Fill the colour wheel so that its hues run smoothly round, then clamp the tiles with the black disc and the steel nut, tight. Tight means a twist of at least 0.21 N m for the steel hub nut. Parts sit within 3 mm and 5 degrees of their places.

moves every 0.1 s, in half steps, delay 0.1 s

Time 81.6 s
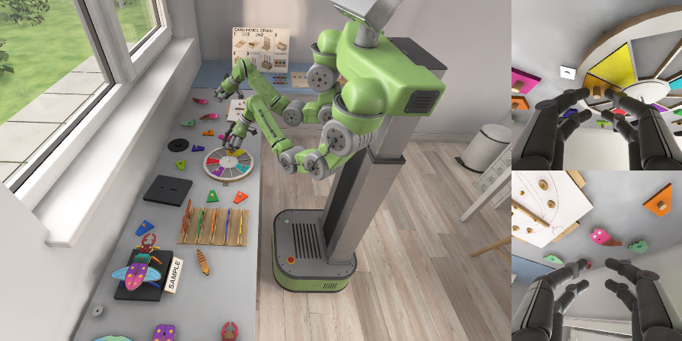C545 R458670564449577539439500421024t518480646i518520647m482520647r482480647e550660510 L471698493448584486526500403021t518518646i518481646m482484646r482516645e544673442

L501484498
L499464496t500502500i500496501m500497501r500502501
L484444489499498502500i500499500
L462438481i500501500
L430454470499496502500i500503500r500501500
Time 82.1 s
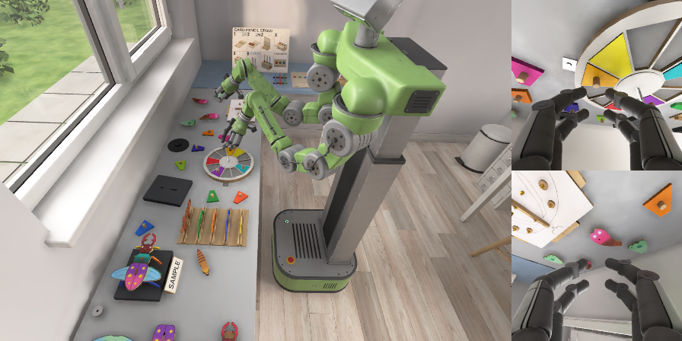C545 R458670564449577539439500421024t518480646i518520647m482520647r482480647e550660510 L470692492448584485527499404027t518520646i518477647m482480647r482519647e542671443

L402480457499494504500
L387496451499492504500
L386502449501492504500
L388502449501494504500
L388502449501494504500
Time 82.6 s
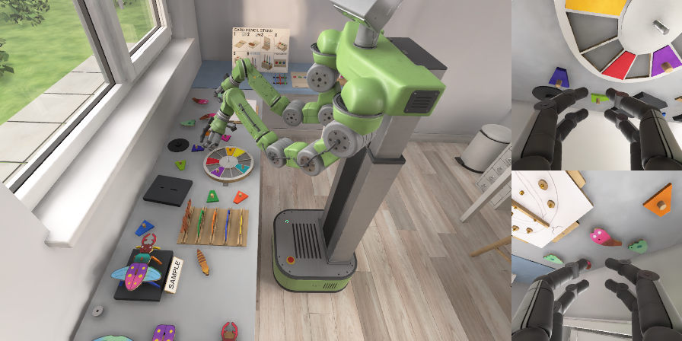C545 R458670564449577539439500421024t518480647i518520647m482520647r482480647e550660510 L445687482447583481532499405025t518520646i518480647m482479647r482520647e529664443

L393502451500494506500
L404502456500496506500
L428502467501496504500
L454500479
L480498490
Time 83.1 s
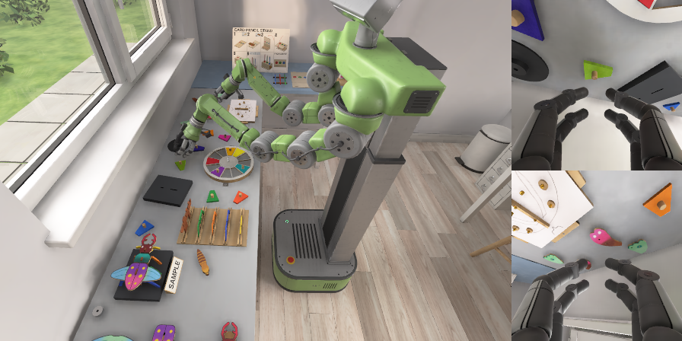C545 R458670564449577539439500421024t518480646i518520647m482520647r482480647e550660510 L419688470446581478537500407024t518520646i518480647m482479647r482520647e514654441

L495496496
hold
hold
L500516500
L496534501
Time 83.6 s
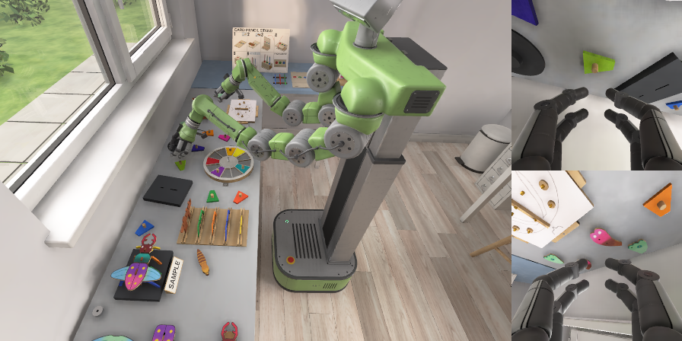C545 R458670564449577539439500421024t518480646i518520647m482520647r482480647e550660510 L416688469445581478537500407024t518520646i518480647m482479647r482520647e513653440

L496544501
L498544501
L500540500
L502530501t500498500i500503500m500504500r500497500
L502518499t500492500i500506500m500506500r500495500
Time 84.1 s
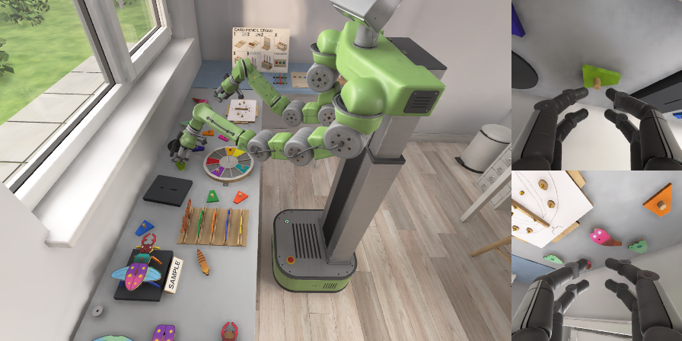C545 R458670564449577539439500421024t518480646i518520647m482520647r482480647e550660510 L414698470446581478538500407024t518520646i518480647m482479647r482520647e513654440

L502508499t500490500r500495500
Lt500495500i500506500m500506500r500495500
Lt500496500i500506500m500506500r500495500
L503500497t500499499i500502499m500502499r500499499
Lt500494498i500508497m500507497r500493497
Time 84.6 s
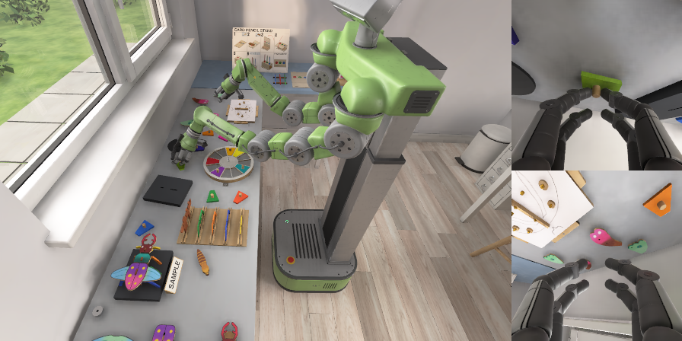C545 R458670564449577539439500421024t518480647i518520647m482520647r482480647e550660510 L414701470445581478537500407010t518512647i518486647m482487647r482514647e513654440

Lt500489495i500515493m500513493r500487494
Lt500487494i500519491m500517492r500483492
Lt500487494
Lt500491497i500513495m500506498r500494498
L502494499t500494498i500508497m500501500r500499500
L502480499
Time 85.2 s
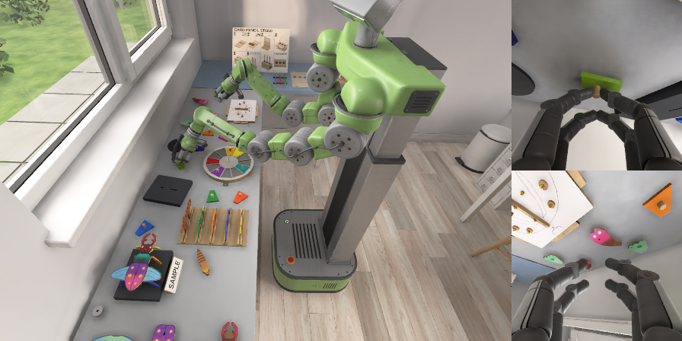C545 R458670564449577539439500421024t518480646i518520647m482520647r482480647e550660510 L414701470445581478537500407007t518510646i518488646m482495643r482506643e513654440

L502462499
L506440500500502500500t500494498i500508497m500501500
L515426500500508500500t500495498r500499500
L542428506500522500500t500494498m500502499r500498499
L572440510500538500500t500493497i500510496m500503498r500497499
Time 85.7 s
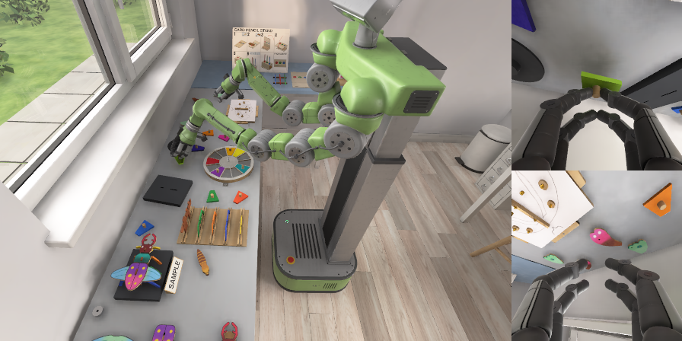C545 R458670564449577539439500421024t518480646i518520647m482520647r482480647e550660510 L416690470445581480535500406008t518511647i518487646m482494644r482507644e513654440

L602466514498552499500t500492497i500511496m500504498r500495498
L618486517498562499500i500512496m500505498
L626498519498566499500t500491496i500513495m500506497r500493497
L626500519500568500500t500490496i500515494m500507497r500493497
L625502521501568498500t500491496i500514494m500506497r500494497
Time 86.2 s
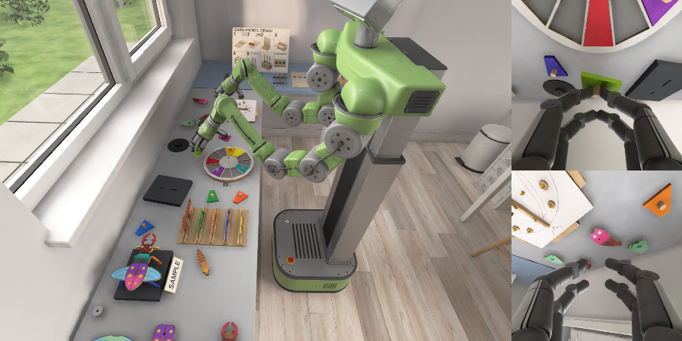C545 R458670564449577539439500421024t518480646i518520647m482520647r482480647e550660510 L441682475441580506489500401007t518510646i518487647m482494644r482507644e531671431

L625502521499568498500i500513495m500505498
L625502521499570498500
L623504521500568500500t500492496i500512495r500496498
L615512520501564498500m500504498
L603526519501558498500i500511495
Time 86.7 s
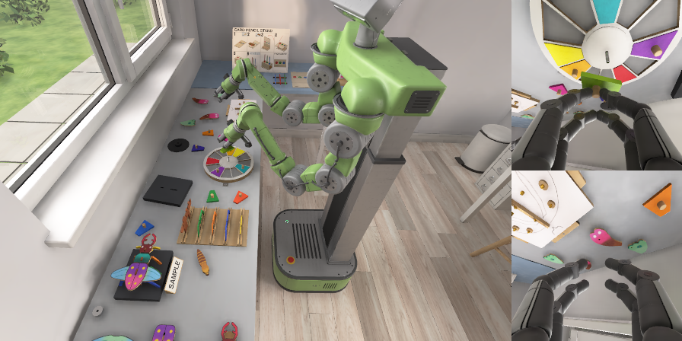C545 R458670564449577539439500421024t518480646i518520647m482520647r482480647e550660510 L473682482455580539434499425007t518510646i518487647m482494644r482506644e548680420

L571542512501540498500i500513495m500505498r500494498
L542554506501524498500t500490496i500514494m500507497r500493497
L520552502t500491496m500506497r500494497
L508540500500504500500t500495498i500509497m500501500r500499500
L502522499t500496498i500507497m500499500r500501500
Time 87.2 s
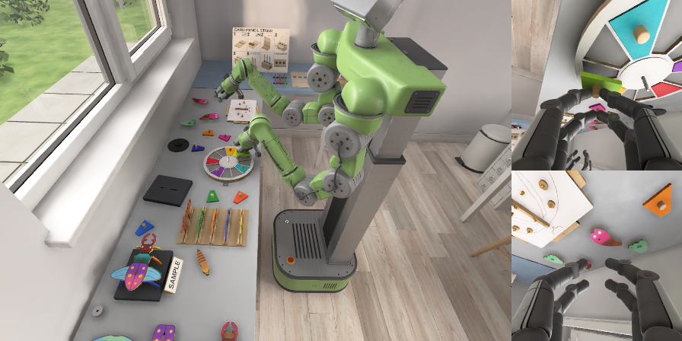C545 R458670564449577539439500421024t518480646i518520647m482520647r482480647e550660510 L490693485470581551414500449007t518510646i518487646m482494644r482506644e557685412

hold
Li500507498
Lt500494498m500502500r500499500
Li500509497m500503499r500497499
L501500498
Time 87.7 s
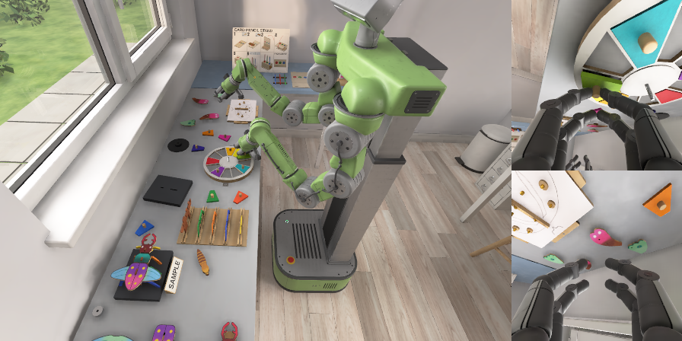C545 R458670564449577539439500421024t518480646i518520647m482520647r482480647e550660510 L490696485470581551414500450008t518511646i518487647m482493644r482508644e558686411

hold
L501502496i500508497m500501500r500499500
L501504496t500495498
L502506499i500507497
L502508499t500496499i500505498m500501500r500499500
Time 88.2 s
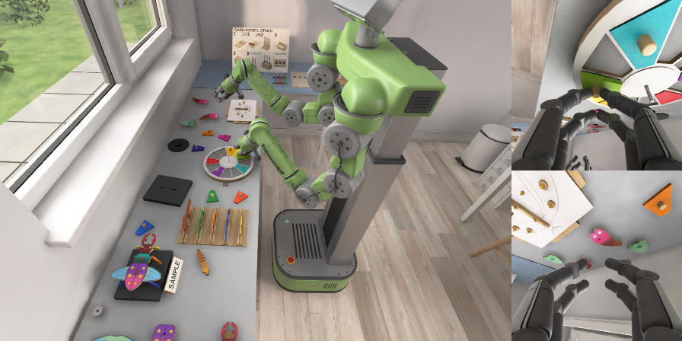C545 R458670564449577539439500421024t518480646i518520647m482520647r482480647e550660510 L490696485470581551414500450008t518510646i518487647m482493644r482508645e559686411

L502508499t500499500i500502500m500500499r500499500
L502506499t500501500i500499500m500499500r500501500
Lt500501500i500499500
L501502498t500502499i500498499m500498500r500503499
Lt500502500i500497500m500497500r500503500
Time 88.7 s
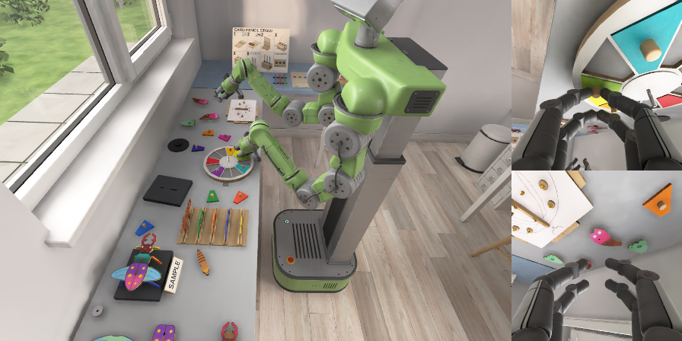C545 R458670564449577539439500421024t518480646i518520647m482520647r482480647e550660510 L490698485470581551414500450010t518512647i518486647m482493644r482508645e559687411

Lt500506500i500494500m500493501r500507501
Li500493500m500492501r500507501
Lt500505500m500493502r500506502
L502498499t500504500i500494500m500495501r500504501
L502484499i500496501m500497501r500503501
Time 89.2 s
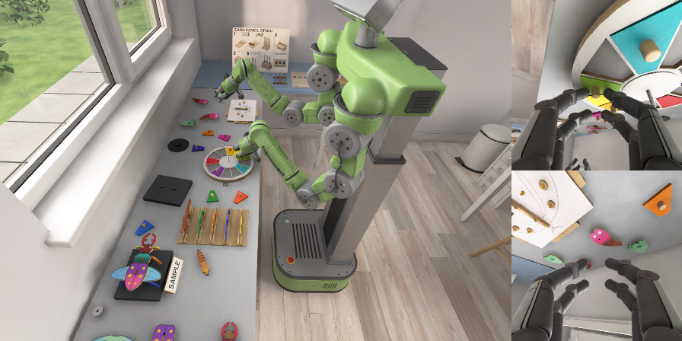C545 R458670564449577539439500421024t518480646i518520647m482520647r482480647e550660510 L490698485470581551414500450020t518517646i518481646m482485645r482516645e559687411

L501468498t500504500i500496501m500496501r500504501
L496448486502502501500t500501500i500501500
L488438470500506500500i500502500
L474452438499512498500i500503500r500501500
L459476411497518497500
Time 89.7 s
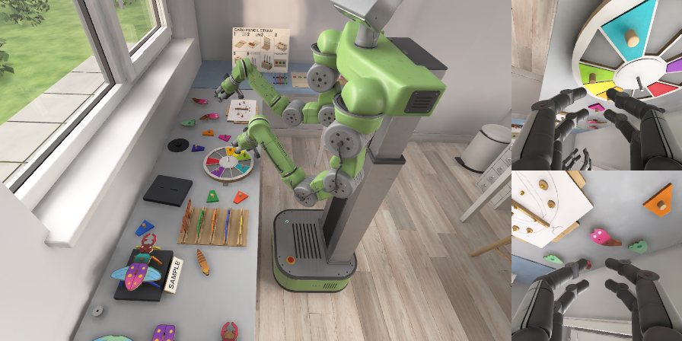C545 R458670564449577539439500421024t518480646i518520647m482520647r482480647e550660510 L488689482471581552413500451027t518521647i518478647m482480647r482520647e556685412

L451494395496520499500
L450500390496522499500
L453504389496522499500
L452504391496522499500
L450506390496522499500
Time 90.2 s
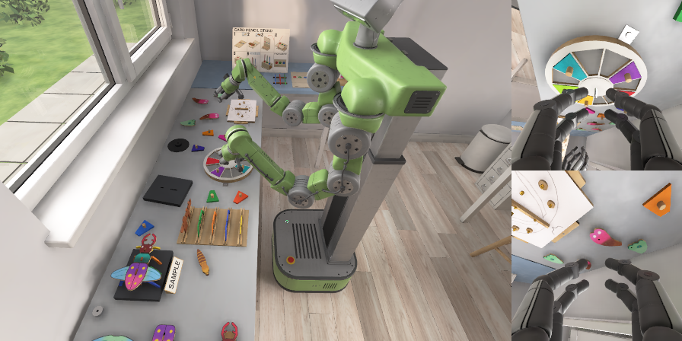C545 R458670564449577539439500421024t518480646i518520647m482520647r482480647e550660510 L477686456482582554405501468025t518521646i518480647m482480647r482520647e548681407

L450506392494522500500
L454504398494520500500
L459502409496518501500
L471502434498514501500
L483502458498510501500
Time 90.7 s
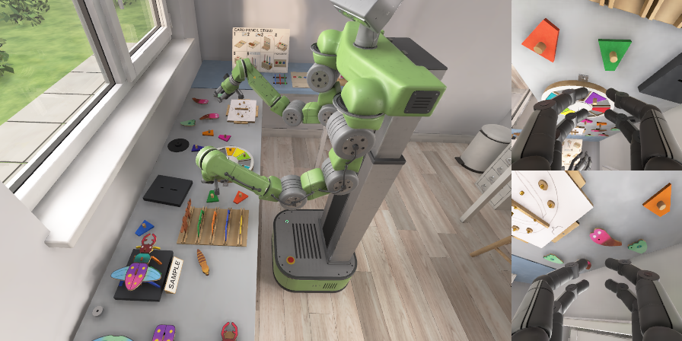C545 R458670564449577539439500421024t518480647i518520647m482520647r482480647e550660510 L464688429493584554401501486025t518520646i518480647m482480647r482520647e536672399

L491500479
hold
L502498499
hold
hold
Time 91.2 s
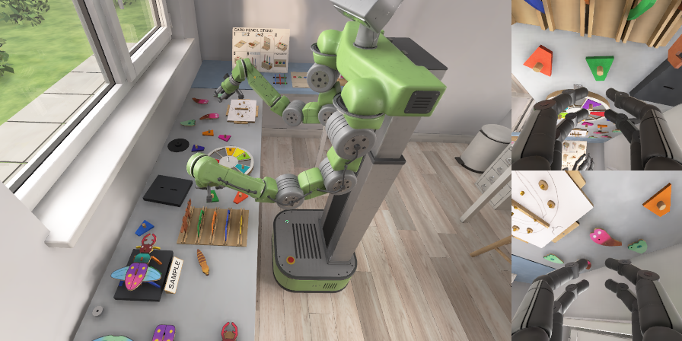C545 R458670564449577539439500421024t518480647i518520647m482520647r482480647e550660510 L462688423495584553400500490025t518520646i518480647m482480647r482520647e534669397

hold
hold
L502500501
hold
L502500501
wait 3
L499514502
L496530505
L495542505
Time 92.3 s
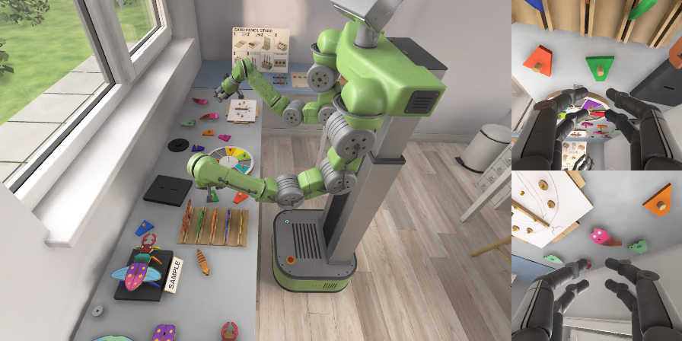C545 R458670564449577539439500421024t518480646i518520647m482520647r482480647e550660510 L461689424495585553400500490025t518520646i518480647m482480647r482520647e534670397

L495544503
L499542502
L502532501t500497500i500503500m500503500r500497500
L502518499t500492500i500505500m500506500r500495500
L502508499498500499500i500505500r500495500
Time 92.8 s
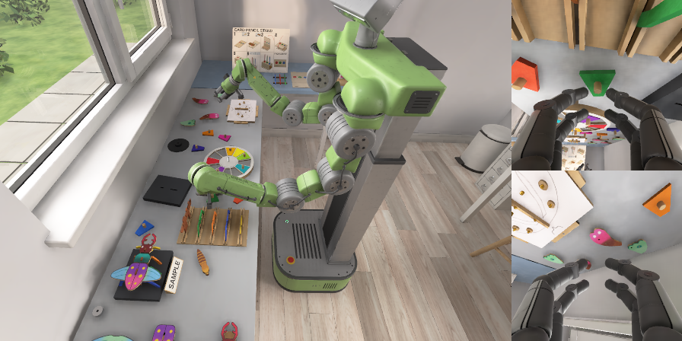C545 R458670564449577539439500421024t518480646i518520647m482520647r482480647e550660510 L460700425495584553400500490024t518520647i518480647m482480647r482520647e535675397

Li500505500m500506500r500495500
Lt501500500i500505500m500506500r500495500
Lt500501500i500505500r500495500
Lt500497499i500504498m500504498r500496498
Lt500491497i500509496m500509496r500491496
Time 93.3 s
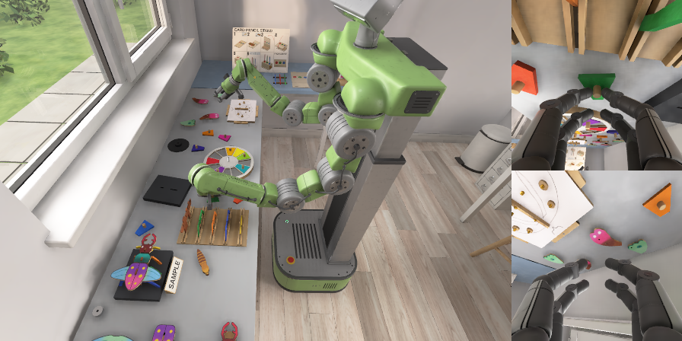C545 R458670564449577539439500421024t518480646i518520647m482520647r482480647e550660510 L460701425495585553400500490011t519514647i518487647m482489647r482513647e535675397

hold
Lt500493498r500495498
Lm500503499
Li500509497r500496499
L502484499m500504498
L502466501
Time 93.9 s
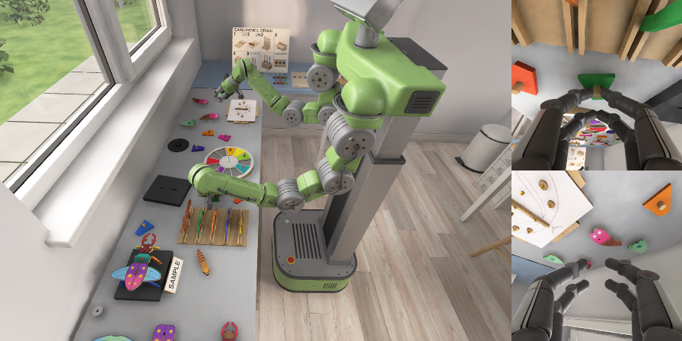C545 R458670564449577539439500421024t518480646i518520647m482520647r482480647e550660510 L460701425495585552400500490008t518511646i518488646m482494645r482507644e535675397

L503444503500498500500
L508430509500492500500i500508497m500503499r500497499
L520430526500478500500t500495498r500498499
L532442547500462500500i500507497m500502499
L544464565500448500500i500508497e555530526
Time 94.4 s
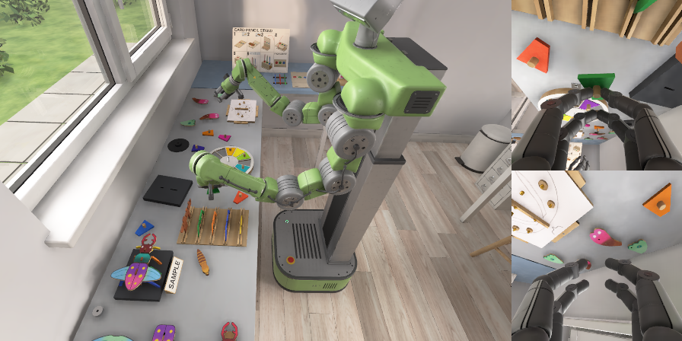C545 R458670564449577540439501421024t518480646i518520647m482520647r482480647e550660510 L462688427491585552401500483008t518512647i518488646m482494645r482507645e535671398

L551486575500440500500t500494497i500509496m500504498r500496498e570536530
L554496580502438501500t500493497i500510496m500505498
L552498579502436501500r500495498
L552498579502436501500t500490496i500513494m500508496r500492496
L553500577502436499500t500489495i500516493m500511495r500490495
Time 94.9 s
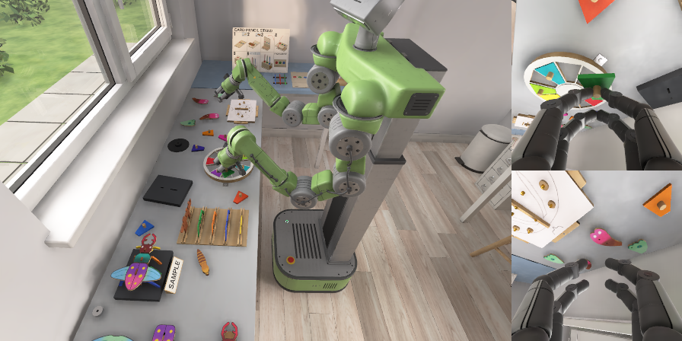C545 R458670564449577540439500421024t518480647i518520647m482520647r482480647e550661510 L474683446466585540423499436007t518511646i518488646m482494644r482507644e551680406

L553500577502436499500
L552502579502436499500t500488495m500511495r500489495
L548508578502440499500
L544520571502446499500
L532536549500462500500
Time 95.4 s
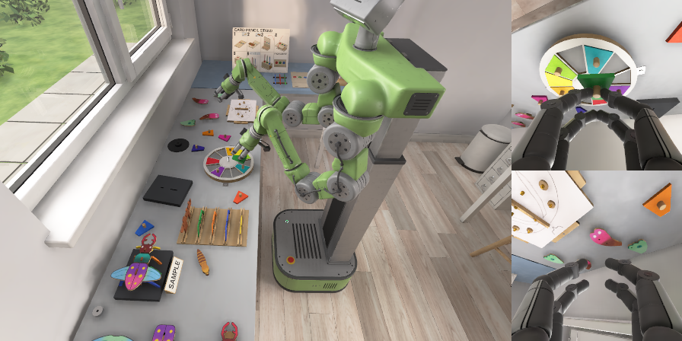C545 R458670564449577540439500421024t518480646i518520647m482520647r482480647e550661510 L486684466450585515471500404007t518511646i518488646m482495644r482506644e558682415

L520550526500478500500
L510548509t500490496i500515494m500510496r500490496
L504536501502498501500
L501518496
L502506499i500513495m500508496r500492496
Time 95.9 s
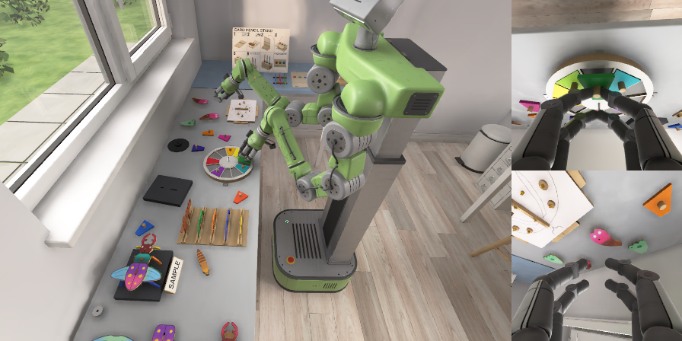C545 R458670564449577539439500421024t518480647i518520647m482520647r482480647e550661510 L491695473447585505490500400007t518511646i518488646m482495644r482506644e560685417

L502500499500500500500t500491496i500512495m500507496
Lt500492497i500511496m500506497r500494497
L501498498i500510496
L501500498m500506497r500495498
L501502498499502502500
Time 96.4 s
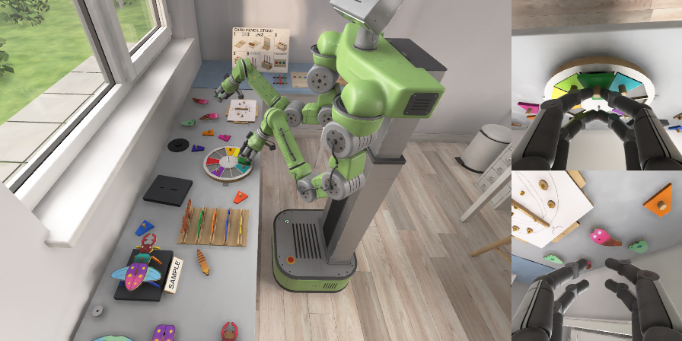C545 R458670564449577539439500421024t518480646i518520647m482520647r482480647e550661510 L491696473447585505490500400007t518511647i518488646m482495644r482507644e560685417

L501502498t500493497m500505498
L502504499r500495498
L502506499
L502508499t500495498i500507498m500504499r500497499
L501506498t500498499i500502499m500501499r500499499
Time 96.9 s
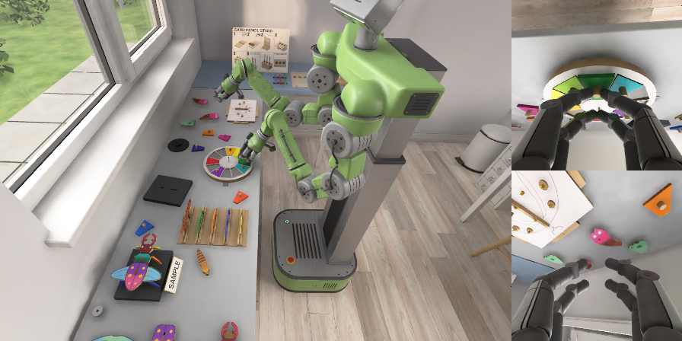C545 R458670564449577539439500421024t518480647i518520647m482520647r482480647e550661510 L491697473447585505489500401007t518511647i518488646m482494645r482507644e561686416

L501506498t500501500i500499500m500499500r500501500
L501504498i500499500r500501500
L502502499t500502500i500498500m500498500r500502500
L502502499t500502500i500497500m500498500r500503500
Lt500506500i500494500m500492500r500506500
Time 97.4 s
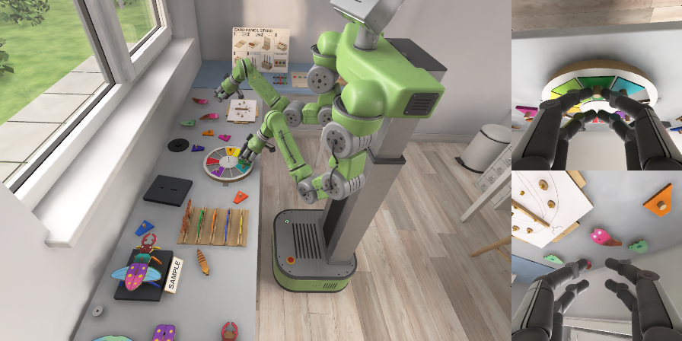C545 R458670564449577539439500421024t518480646i518520647m482520647r482480647e550661510 L491698473447584505489500401011t518513647i518486646m482493645r482509645e561686416

Lt500507500i500492500m500491501r500507501
Lt500508500i500492500m500491501r500507501
L501498498i500493500r500505501
L501484498t500501500i500494501m500497501r500504501
L501466498t501500500i500494501m500497501r500504501
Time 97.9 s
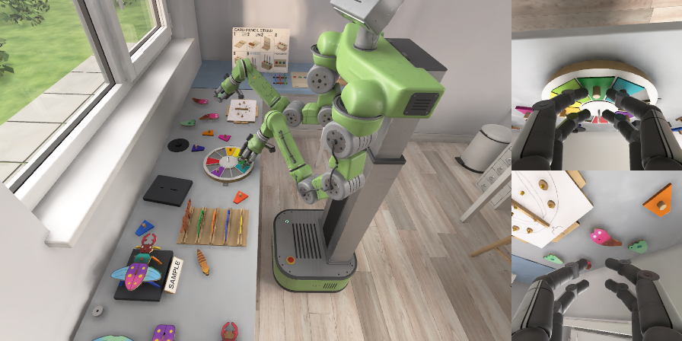C545 R458670564449577539439500421024t518480646i518520647m482520647r482480647e550661510 L491698473447585505489500401027t518521646i518478646m482483646r482517646e561686416

L502446499t500499500i500501501m500497501
L501432496i500503500
L491424487500498500500i500504500
L477428473500494500500
L454444451500488500500
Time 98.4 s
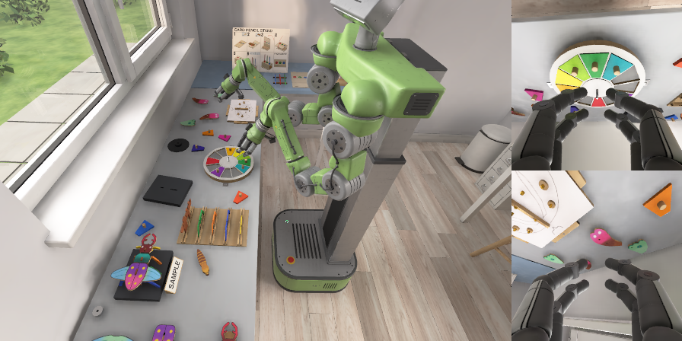C545 R458670564449577539439500421024t518480646i518520647m482520647r482480647e550661510 L489683471447585505490500400026t518520646i518479647m482480647r482520646e558680420

L435466429500482500500
L422484415500478500500
L418496410500476500500
L416498409499476502500
L416498409499478502500
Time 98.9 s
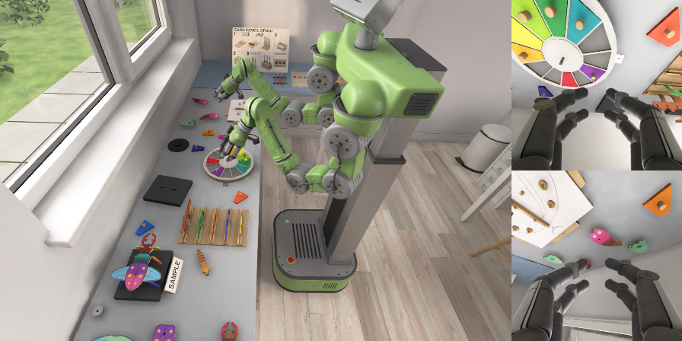C545 R458670564449577539439500421024t518480646i518520647m482520647r482480647e550661510 L470677452448585496508500400025t518520646i518479646m482480647r482520646e549676419

L416500409499478502500
L416498409499476502500
L416498409499476502500
L416498409499476502500
L415498411500476500500
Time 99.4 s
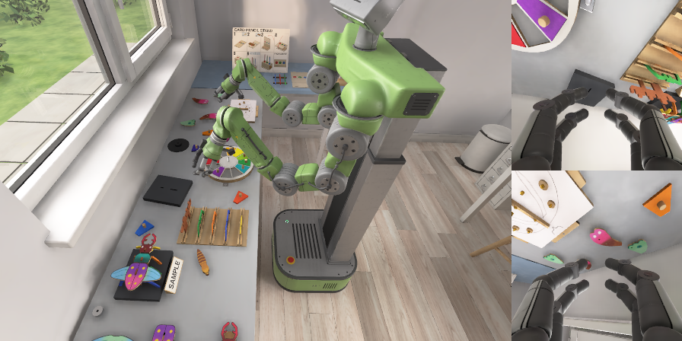C545 R458670564449577539439500421024t518480646i518520647m482520647r482480647e550661510 L448677428449585485528500404025t518520646i518479646m482480647r482520646e535674416

L415498411500478500500
L415498411499478502500
L414500409499478502500
L413498411499476502500
L415498411499476502500
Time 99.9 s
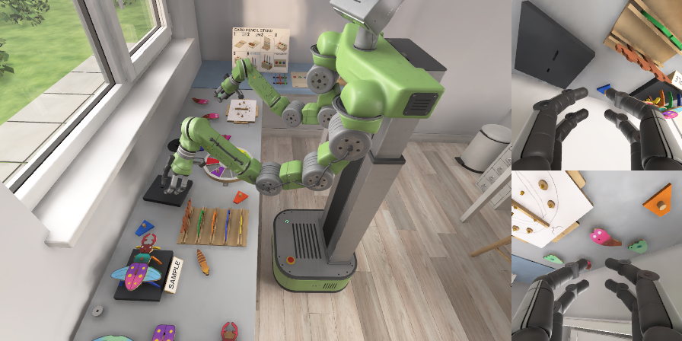C545 R458670564449577539439500421024t518480647i518520647m482520647r482480647e550661510 L425677404454585475547499412025t518520646i518479646m482480647r482520646e518667410

L415500411499478504500
L418506414499480504500
L434526431499482502500
L454548451501488502500
L476554476501494504500
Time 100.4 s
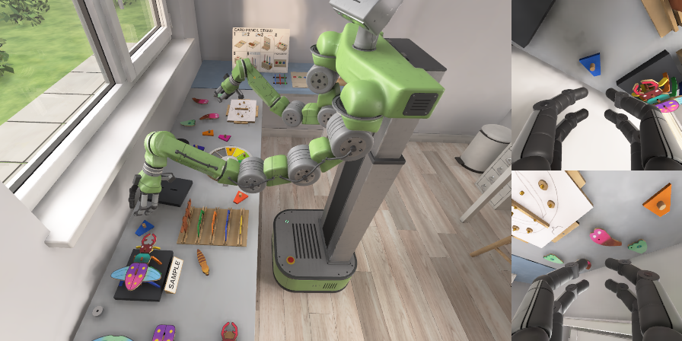C545 R458670564449577539439500421024t518480646i518520647m482520647r482480647e550661510 L405681383460585466563499422025t518520646i518479646m482480647r482520646e503655403

L491542493
L499524502499500502500
hold
hold
hold
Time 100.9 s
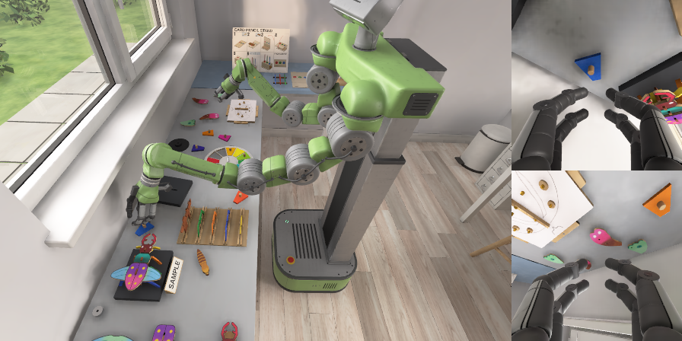C545 R458670564449577539439500421024t518480646i518520647m482520647r482480647e550661510 L402688381460585466564500423025t518520646i518479646m482480647r482520646e502656401

L497514503
L490530507
L490544507
L492546506
L497542503
L499530502t500498500i500502500m500503500r500498500
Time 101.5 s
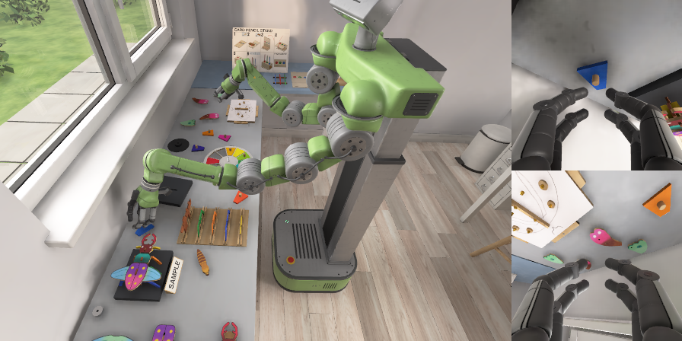C545 R458670564449577539439500421024t518480647i518520647m482520647r482480647e550661510 L400697382460585466564500423025t518520646i518479646m482480647r482520646e502656402

L502520501t500492500i500508500m500505500r500492500
Lt500490500i500510500m500505500r500490500
L502500499t500495500i500505500m500505500r500495500
L502500499t500496500i500505500m500505500r500496500
Lt500499500i500501500m500503500r500499500
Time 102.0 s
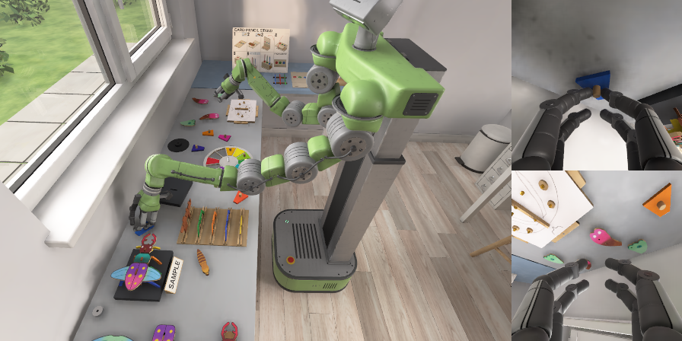C545 R458670564449577539439500421024t518480646i518520647m482520647r482480647e550661510 L400701383460585466564500423010t518512647i518486647m482485647r482512646e502657402

Lt500494498i500508497m500507497r500492497
Lt500489495i500516493m500513494r500486494
Lt500489495i500517493m500513494r500486494
Lt500494497i500510496m500503498r500496498
Lt500496498i500507497m500500499r500499500
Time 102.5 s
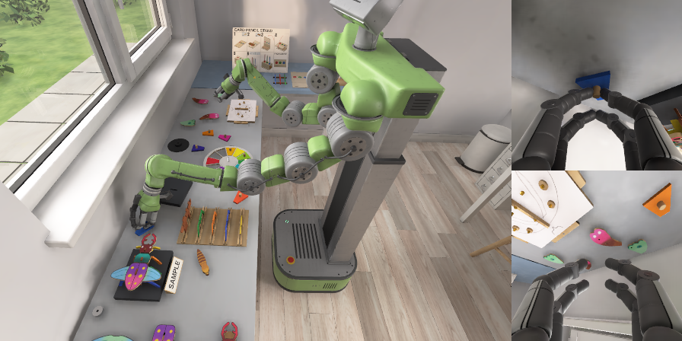C545 R458670564449577539439500421024t518480646i518520647m482520647r482480647e550661510 L400701383460585466564500423007t518511646i518488646m482492644r482505644e502657402

L504496499m500500499r500500499
L509482498t500495498m500501500r500499500
L513464499t500494498i500508497m500502500r500498499
L517446499
L521434500m500503499
L523428500t500493497i500509496m500504498
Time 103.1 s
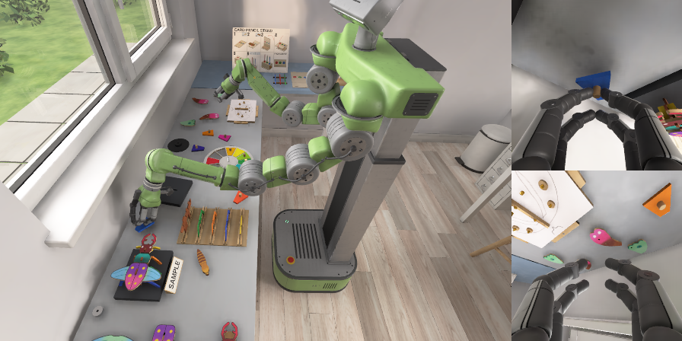C545 R458670564449577539439500421024t518480646i518520647m482520647r482480647e550661510 L402693382459585466564500423008t518511646i518488646m482492644r482505644e503658402

L526426503500504500500t500492497i500511496m500505498r500495498
L539428515500514500500t500491496i500513495m500507497r500493497
L555436532501526498500t500490495i500515494m500508496r500492496
L570456553501544498500t500489495i500516493m500510496r500490496
L580478569500558500500t500488495i500518492m500511495r500489495
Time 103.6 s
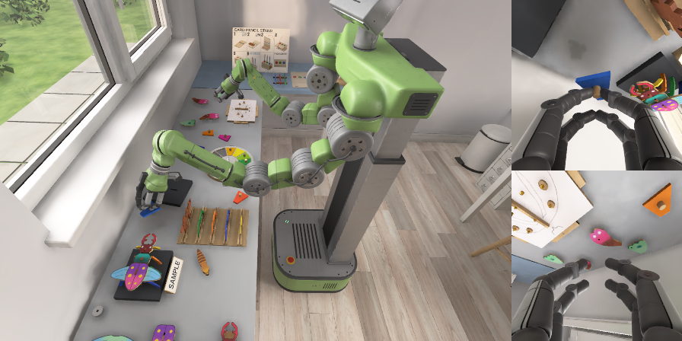C545 R458670564449577539439500421024t518480646i518520647m482520647r482480647e550661510 L412676388455585472553500415007t518511646i518488646m482493644r482505644e507659402

L586494577498564499500
L586498579499566498500
L583500580501568498500r500490495
L581502579501568498500t500489495i500516493m500510496r500491495
L581502579501568498500m500509496
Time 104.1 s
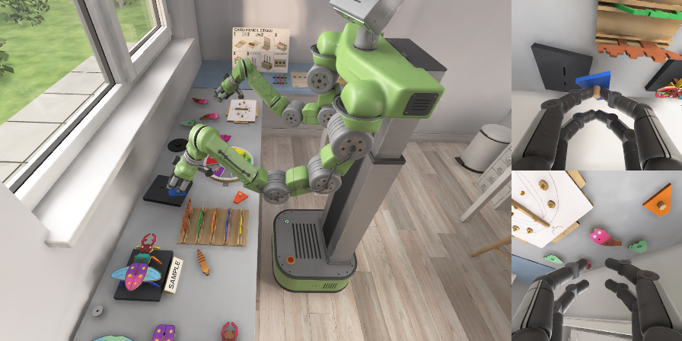C545 R458670564449577539439500421024t518480647i518520647m482520647r482480647e550661510 L434674408446584501498500400006t518511646i518488646m482493644r482504644e524671404

L583500580501568498500t500490495i500515493r500492496
L583500580501568498500m500508496
L583500580501568498500
L581500581501568498500
L581500581501568498500t500489495i500517493m500510495r500491495
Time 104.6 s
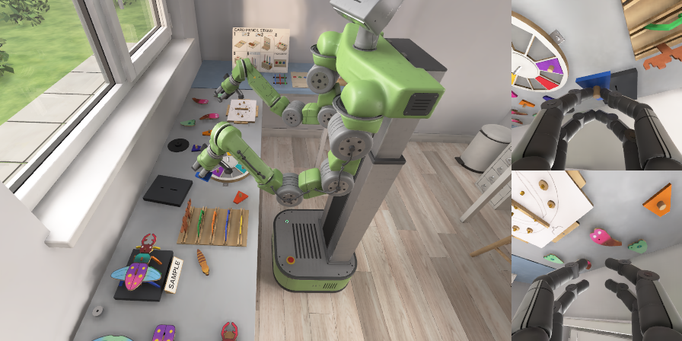C545 R458670564449577539439500421024t518480647i518520647m482520647r482480647e550661510 L455674430456585530442499419007t518511646i518488646m482493644r482504644e536675404

L581500581501568498500
L581502581501568498500t500488495i500518492m500511495r500489495
L578508578502566501500
L571516572502562501500
L555536555501546498500i500517492r500490495
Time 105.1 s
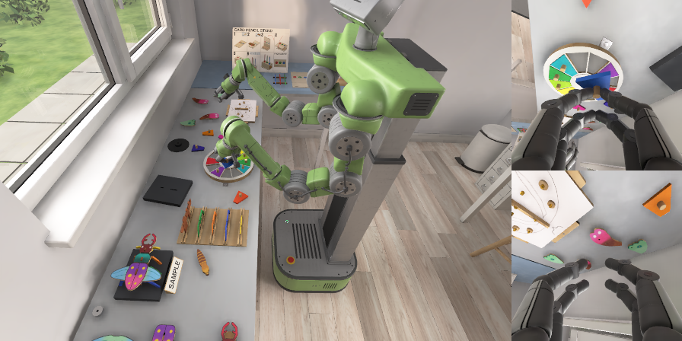C545 R458670564449577539439500421024t518480647i518520647m482520647r482480647e550661510 L476676451480585549406499465006t518511646i518488646m482493644r482504644e543674407

L536550535501530498500
L518554516501516498500t500491496i500514494m500507497r500493497
L509550505t500495498i500508497m500502499r500499499
L504544499t500496498i500506498m500499500r500501500
L502540499502500501500
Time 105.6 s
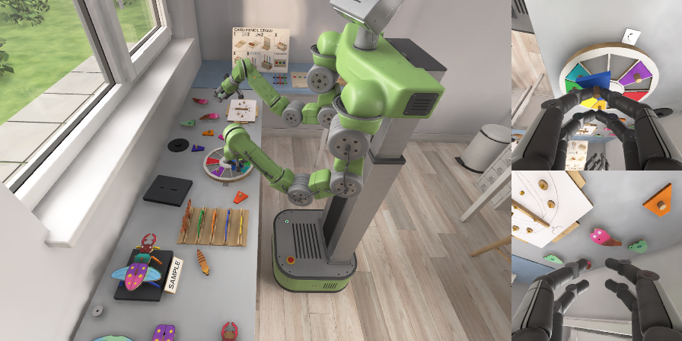C545 R458670564449577539439500421024t518480646i518520647m482520647r482480647e550661510 L483688458492585552401500484007t518511646i518488646m482492644r482505644e548678408

L502536499t500495498m500501500r500499500
L502532499t500494498i500508497m500502499r500498499
L501518498m500503499
L501506498
hold
